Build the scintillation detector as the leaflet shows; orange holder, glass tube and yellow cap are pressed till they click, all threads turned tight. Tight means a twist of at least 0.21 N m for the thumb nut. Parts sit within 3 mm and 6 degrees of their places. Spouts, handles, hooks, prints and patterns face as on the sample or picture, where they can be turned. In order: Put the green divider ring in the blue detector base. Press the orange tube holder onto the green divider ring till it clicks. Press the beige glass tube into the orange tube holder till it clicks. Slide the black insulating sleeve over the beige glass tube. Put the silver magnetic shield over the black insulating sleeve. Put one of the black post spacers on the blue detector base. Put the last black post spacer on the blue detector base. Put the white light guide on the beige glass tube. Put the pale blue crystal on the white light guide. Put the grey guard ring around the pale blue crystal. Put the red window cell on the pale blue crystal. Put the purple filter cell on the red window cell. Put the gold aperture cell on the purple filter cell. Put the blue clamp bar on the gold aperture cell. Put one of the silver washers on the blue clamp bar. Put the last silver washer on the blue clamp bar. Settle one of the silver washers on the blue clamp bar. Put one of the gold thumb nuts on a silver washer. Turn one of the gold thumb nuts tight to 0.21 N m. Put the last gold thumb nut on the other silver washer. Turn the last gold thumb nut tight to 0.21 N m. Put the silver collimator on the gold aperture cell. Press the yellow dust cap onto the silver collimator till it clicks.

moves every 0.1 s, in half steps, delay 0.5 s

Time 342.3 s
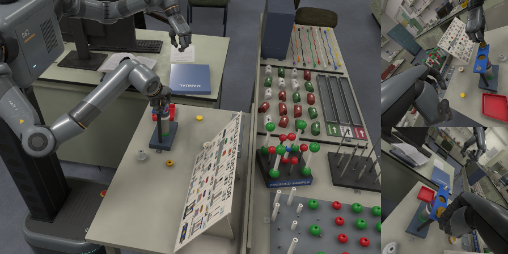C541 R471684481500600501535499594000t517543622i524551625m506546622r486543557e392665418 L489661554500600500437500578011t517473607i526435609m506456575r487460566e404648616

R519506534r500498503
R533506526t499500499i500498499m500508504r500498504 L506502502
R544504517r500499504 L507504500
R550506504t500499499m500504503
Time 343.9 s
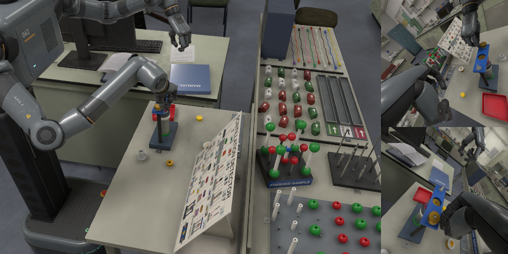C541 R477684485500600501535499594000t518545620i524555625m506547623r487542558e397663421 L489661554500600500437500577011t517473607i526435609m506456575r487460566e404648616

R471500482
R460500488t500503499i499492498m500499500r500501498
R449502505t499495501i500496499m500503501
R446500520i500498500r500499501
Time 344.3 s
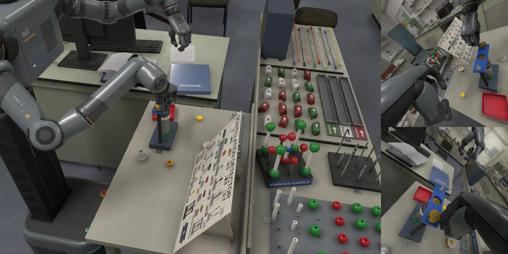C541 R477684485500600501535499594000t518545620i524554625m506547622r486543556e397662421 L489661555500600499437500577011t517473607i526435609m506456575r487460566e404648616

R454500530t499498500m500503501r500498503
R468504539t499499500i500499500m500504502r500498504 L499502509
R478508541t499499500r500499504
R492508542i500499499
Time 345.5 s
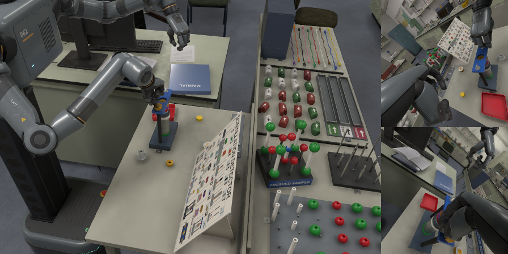C541 R466684494500600501534499594000t518541621i524553625m506547622r487542560e392667421 L488660555500600499437501577011t517473607i526435609m506456575r487460566e404648616

R512502455t500509495m500493496r500500497
R499502454t500504498i499491497m500496498
R488502459t500496501i500496499m500498500r500501497
R474500471t500503499i499492497m500498499
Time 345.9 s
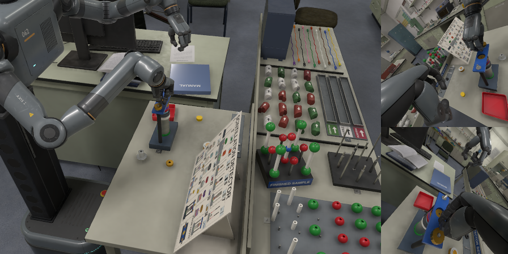C541 R474684494499600501534499594000t519545620i524555626m506550624r487542561e398664424 L489661555500600499437501577011t517473607i526435609m506456575r487460566e404648616

R462500485t501510496i499490496m500495497 L496496502
R453500503t501512496
R453500517
R458500528t502513496e482518505 L497500505
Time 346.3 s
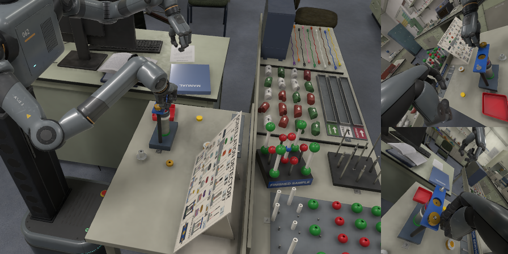C541 R477684485500600501535499594000t518546619i524554625m506548623r487542558e397662421 L489661555500600499437500577011t517473607i526435609m506456575r487460566e404648616

R464498529499494502500i499490496 L500502507
R470484514499482502500t500504499i499494497m500501500r500501498
R477472499499468502500t499500500i500496499m500503502
R498476496500464500500t499491502i500503500m500509502r500499501
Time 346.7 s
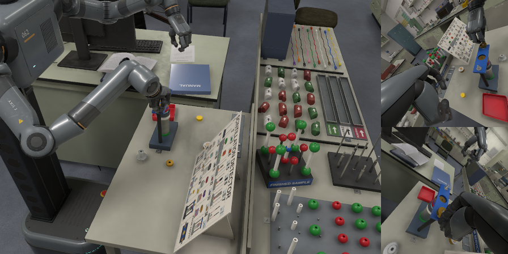C541 R470684481500600501535499594000t517544620i524551625m506547623r486543557e392664417 L489661554500600500437500578011t517473607i526435609m506456575r487460566e405648616

R512488503502462501500t499478503i502518502m500521503r500499506 L500500496
R518496509502462501500t499471502i502521500m500526502r500498507
R521498511500462500500m500521500
R520500513500462500500t500488500i501510498m500511499r500500506
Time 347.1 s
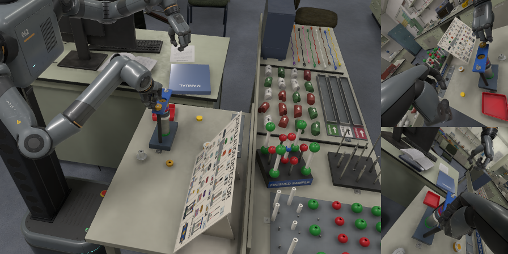C541 R463682485500600500527500596000t517546620i524554625m506548623r486543555e389666417 L489661555500600499437501577011t517473607i526435609m506456575r487460566e404648616

R518498512500464500500t500496500r500499505
R518498509500464500500i500502500m500501500 L498498499
R518498509500466500500t500501501
R510500507500480500500i500499500
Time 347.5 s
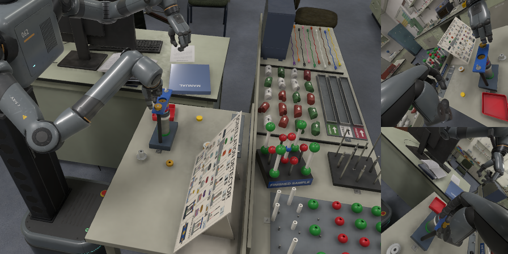C541 R466679486500600501499499600031t516523623i526571626m506570626r487541561e397661418 L489661555500600500437500577011t517473607i526435609m506456575r487460566e404648616

Rm500499500
hold
R499498497500500500500
hold
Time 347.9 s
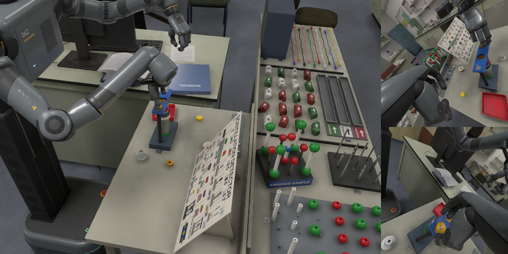C541 R470679488499600501472499596045t516516623i526577625m506577625r487540566e405655423 L489661555500600500437500577011t517473607i526435609m506456575r487460566e404648616

hold
R502512501t500501500i500498500m500499500
R500522500i500499500
R500526500498500499500
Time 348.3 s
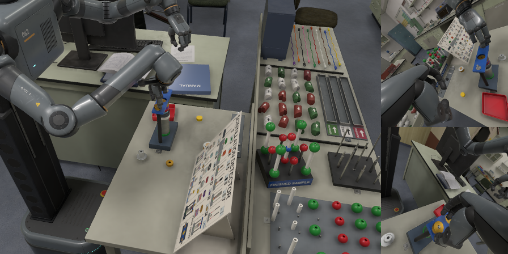C541 R471679489499600501466499594043t516517624i526576625m506576625r487540566e408653426 L489661555500600499437500577011t517473607i526435609m506456575r487460566e404648616

R500524500t500501500
R500516500
hold
hold
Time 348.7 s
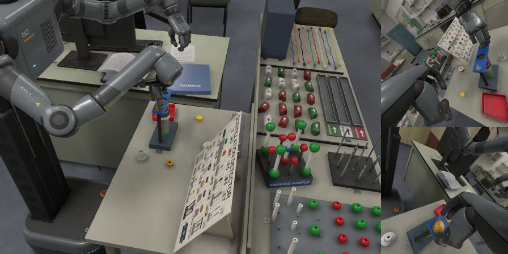C541 R471681488499600501466499594042t516517624i526575625m506576625r487540566e408653426 L489661555500600499437500577011t517473607i526435609m506456575r487460566e404648616

Rt500503500i500496500m500497500
Rt500505500i499494500m500494500
Rt500505500i499494500
Rt500505500i499493500m500494500
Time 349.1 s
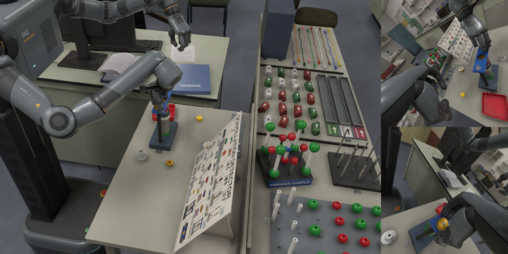C541 R471685488500600500466500594041t517518624i526575625m506575625r487540566e407654426 L489661555500600499437500577011t517473607i526435609m506456575r487460566e404648616

Rt500505500i499493500m500494500
Rt500505500i499493500m500494500
Rt500499500i500498500m500494500
Rt500502500i500496499m500499500
Rt502518495i499489496m500493496r500500499
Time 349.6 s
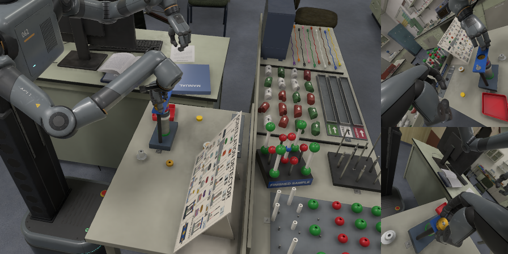C541 R471685488500600500466500594031t517523624i526569625m506570625r487540566e407654426 L489661555500600499437500577011t517473607i526435609m506456575r487460566e404648616

Rt504535487i498481493m500486492r500500497
R500500500500502500500t506545479i498475490m500480490
R500498500500516500500r500500497
R499498502500528500500r500500497
R499498502500534500500t507537484i498478491m500485493
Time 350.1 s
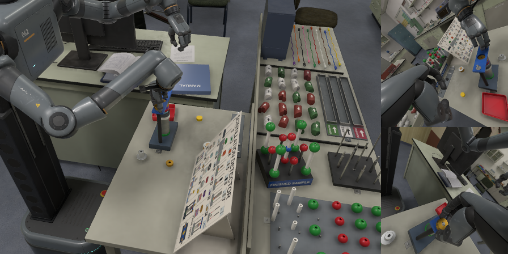C541 R471685489500600500466500594025t516523624i525565625m506564625r487540566e407654426 L489661555500600499437501577011t517473607i526435609m506456575r487460566e404648616

R499498502501536498500t507531488i498481493m500487494r500500497
R500498500501536498500t508531488r500500497
R500498500500536500500
R502498501500536500500t508534487i498481493m500486494r500501498
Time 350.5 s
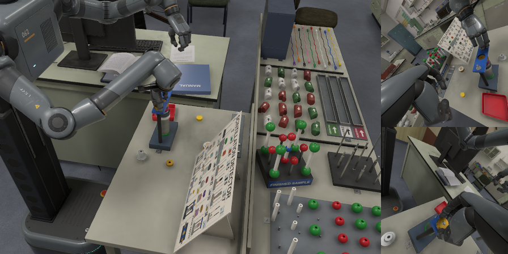C541 R471685488499600500473500596020t514527623i525564625m506562624r487540563e406655426 L489661555500600499437500577011t517473607i526435609m506456575r487460566e404648616

R502500501500536500500t508538484i498479492m500483493r500501498
R502498501500536500500t509542480i498477490m500482491
R502498501500536500500t509543479i498476490m500481490r500501499
R502498501500536500500t510543479
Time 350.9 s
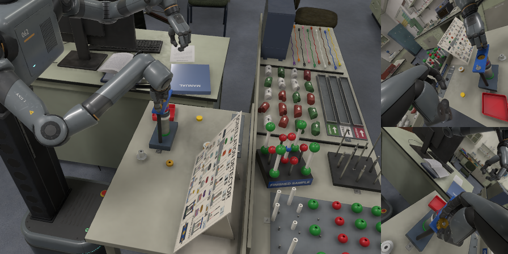C541 R471685488499600501499499600021t514526623i525564625m506563624r487540559e401659422 L489661555500600499437500577011t517473607i526435609m506456575r487460566e404648616

R502498501501536498500r500501499
R502498501499536497500
R502498501498536499500
R503498499500536500500
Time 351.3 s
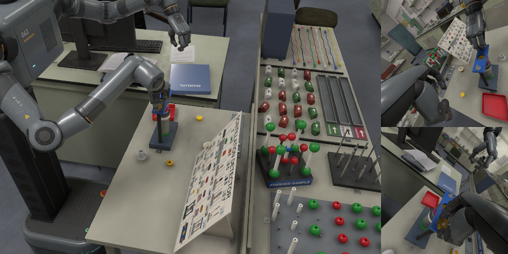C541 R471685489499600501526500597020t514527623i525563625m506563624r487541557e397663421 L489661555500600499437500577011t517473607i526435609m506456575r487460566e404648616

R503498499500536500500
R503498499500538500500t513543479
R503498499500538500500
R503498499500536500500
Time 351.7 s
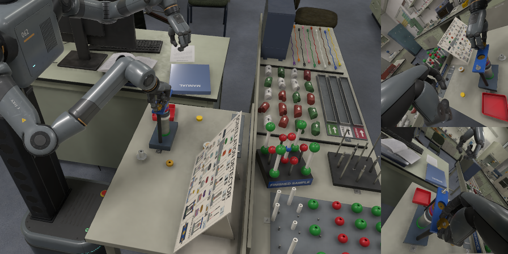C541 R471685489500600501550500587020t513527623i525563625m506563624r486542556e392666420 L489661555500600499437500577011t517473607i526435609m506456575r487460566e404648616

R503498499498536499500
R503498499498538499500t514543478
R501498498500538500500
R502498497500538500500t516544478m500480490
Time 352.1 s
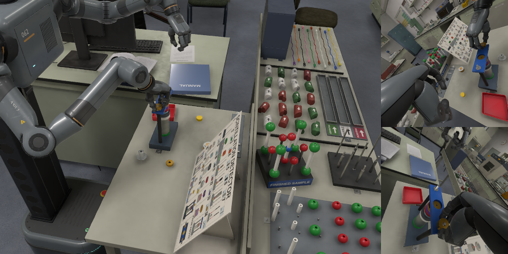C541 R471685489499600501571500570020t512527623i525562625m506563624r486542556e389669422 L489661555500600499437501577011t517473607i526435609m506456575r487460566e404648616

R502498497497536501500
R501498498497524501500
hold
R502498497500504500500t517544478
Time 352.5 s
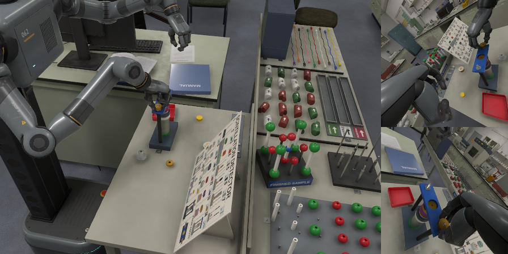C541 R471685489500600501587500550019t511527623i525562625m506563624r486542556e387672424 L489661555500600499437501577011t517473607i526435609m506456575r487460566e404648616

hold
Rt514534487i499483494m500484493
Rt504512497i499494498m500494498
Rt499500500i500501500m500501500
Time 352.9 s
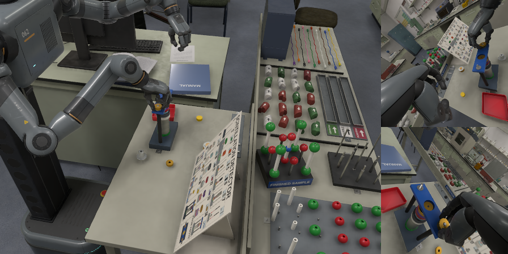C541 R471685489500600501595500533020t512527623i525562625m506563624r486542556e386674428 L489661555500600499437501577011t517473607i526435609m506456575r487460566e404648616

Rt499499500i500501500m500501500
Rt500499500i500502500m500502500
Rt501499500i500502500m500502500
Rt501496499i500505499m500505499r500499502
Rt503493500i501510500m500509500r500499505
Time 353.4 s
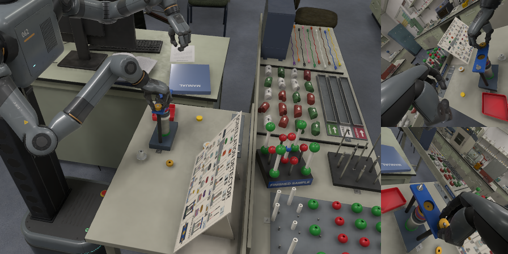C541 R471685489500600501595500533021t513526623i525562625m506564625r486542556e386674428 L489661555500600499437501577011t517473607i526435609m506456575r487460566e404648616

Rt504495500i501509500m500507500r500499505
Rt503499500i500505500r500499505
R500498500t502501500r500499505
R501478498r500499505
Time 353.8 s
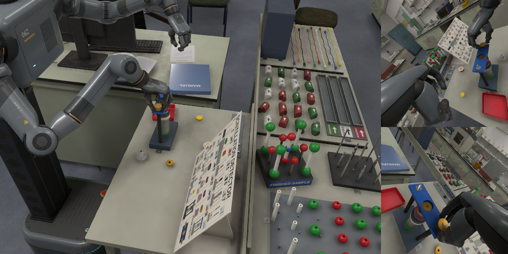C541 R472684489500600501595500531026t512523623i525565625m506566625r486542556e386674428 L489661555500600499437500577011t517473607i526435609m506456575r487460566e404648616

R503458492500496500500
R516466472500484500500
R530488450500472500500t501498500i500502500m500503500
R535516442500466500500
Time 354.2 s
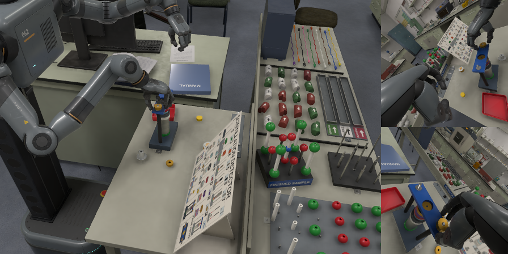C541 R471685489500600501595500531040t515518623i526575625m506574625r487541561e386674428 L489661555500600499437500577011t517473607i526435609m506456575r487460566e404648616

R530538446500464500500m500502500
R521554456500464500500
R516560465500464500500
R511566472500464500500 L499500502
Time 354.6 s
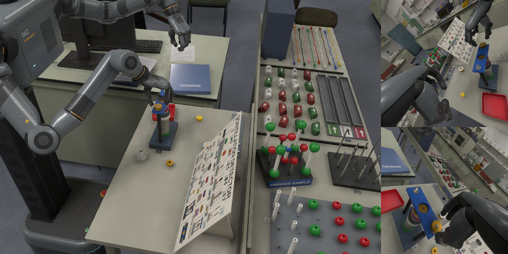C541 R473679486500600501593500536039t516519623i526574625m506574625r487540566e389672427 L489661555500600499437501577011t517473607i526435609m506456575r487460566e404648616

R509570475500464500500
R505574477500464500500
R504576476500464500500
R502576478501464498500
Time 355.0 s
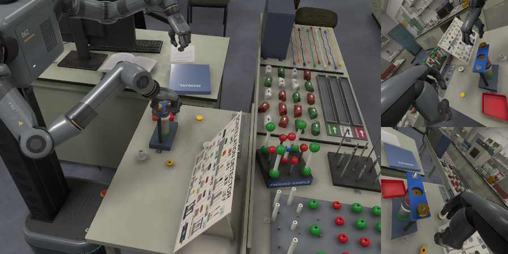C541 R479686475499600500581500559043t517517623i526576625m506577625r487540566e388669420 L489661555500600500437500577011t517473607i526435609m506456575r487460566e404648616

R503576481501466498500
R502578482500466500500
R502578482500466500500
R500570486498474499500
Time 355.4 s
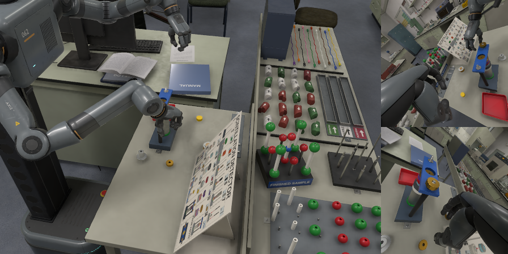C541 R481701469499600500562500579043t517517623i526576625m506577625r487540566e387667417 L489661555500600499437501577011t517473607i526435609m506456575r487460566e404648616

R500554493498484499500
R500528496500492500500
hold
hold
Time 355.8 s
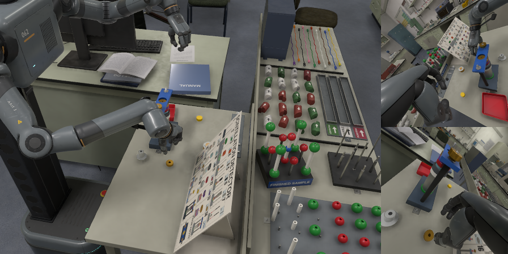C541 R482717465499600501540499592043t517517623i526576625m506577625r487540566e390666418 L489661555500600500437501577011t517473607i526435609m506456575r487460566e404648616

R498500499
hold
hold
R499506502501498498500
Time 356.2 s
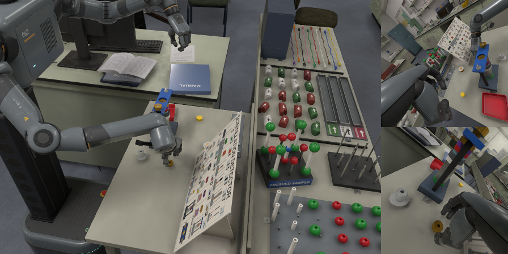C541 R482729463499600501527500596043t517517623i526576625m506577625r487540566e394665421 L489661555500600500437500577011t517473607i526435609m506456575r487460566e404648616

R498514503
R498520503500498500500
R499522502
R500518500
R500516500
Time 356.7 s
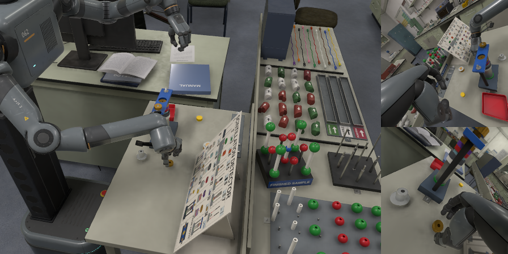C541 R482729463500600501526500596043t517517623i526576625m506577625r487540566e394665421 L489661555500600499437500577011t517473607i526435609m506456575r487460566e404648616

hold
R500504500
hold
hold
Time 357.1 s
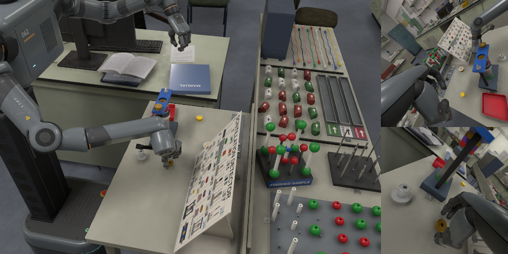C541 R482733463500600501525499597043t517517623i526576625m506577625r487540566e394666423 L489661555500600499437500577011t517473607i526435609m506456575r487460566e404648616

Rt500503500i500497500m500497500
Rt500505500i500495500m500495500
Rm500495500
Rt500504500i500495500m500495500
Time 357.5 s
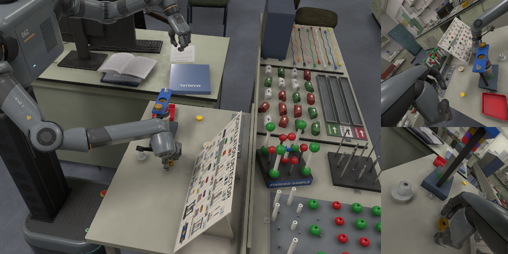C541 R482735463500600501525499597043t517517623i526576625m506577625r487540566e395666424 L489661555500600499437500577011t517473607i526435609m506456575r487460566e404648616

Rt500503500i500495500m500495500
Rt500503500i500495500m500495500
Rt500503500i500495500m500495500
Rt500503500i500495500m500495500
Rt500504500i500499500m500495500
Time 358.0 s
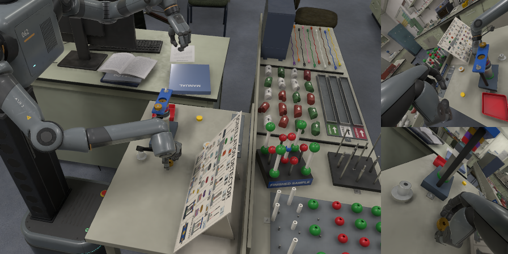C541 R482735463500600501525499597034t517521623i526572625m506572625r487540566e395666424 L489661555500600499437500577011t517473607i526435609m506456575r487460566e404648616

Rt500499500i500501500m500497500
Rt500504499i500497499m500499499
Rt500509498i500495499m500497498r500500498
R500496500t500507499m500498499r500500497
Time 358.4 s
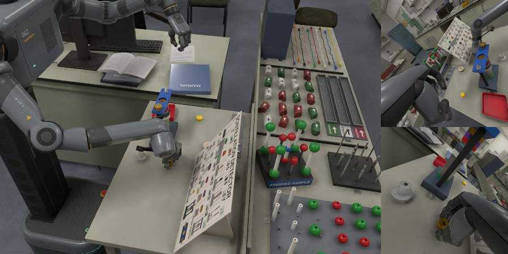C541 R482735463500600501525499597025t517524623i525566625m506566625r487540566e395666424 L489661555500600499437500577011t517473607i526435609m506456575r487460566e404648616

R501476503t501508499m500497499
R505452508r500500497
R511428524500496500500t501509498i500495499m500495498r500500497
R518414538500492500500i500494499
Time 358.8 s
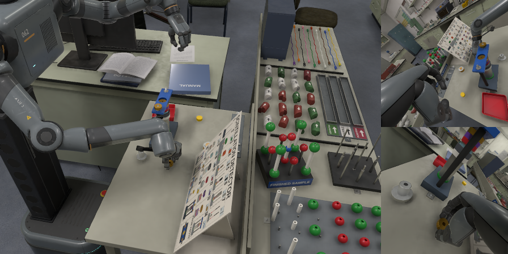C541 R482735463500600501525499597024t517524623i525565625m506564625r487540566e395666424 L489661555500600499437500577011t517473607i526435609m506456575r487460566e404648616

R522408550500490500500t501510497r500500497
R522410557500490500500t501512497i499493498m500494498
R521412564500490500500r500501497
R517412566500488500500
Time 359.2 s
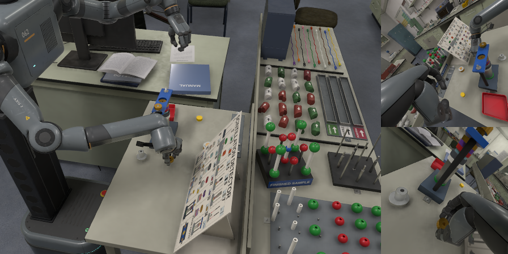C541 R482728464500600501525499597023t517525624i525565625m506564625r487540563e394666422 L489661555500600499437500577011t517473607i526435609m506456575r487460566e404648616

R511414567500488500500
R507416571500486500500r500501499
R498420573500486500500
R490422574500484500500
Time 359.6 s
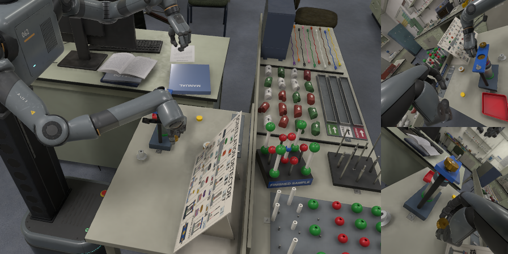C541 R487709475500600501518499598022t517526623i525564625m506564624r487540559e401661424 L489661555500600499437500577011t517473607i526435609m506456575r487460566e404648616

R476430577502482501500
R464440582500482500500
R455458585500482500500
R452474581501480498500e513484520
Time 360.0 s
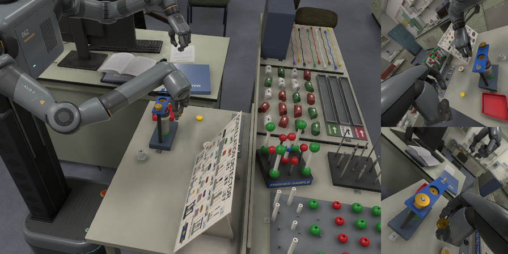C541 R489691490500600500508500600022t517526623i525564625m506563624r487542557e409654430 L489661555500600500437500577011t517473607i526435609m506456575r487460566e404648616

R464500560502484501500e508486510
R477520535502492501500
R490520515502496501500
hold
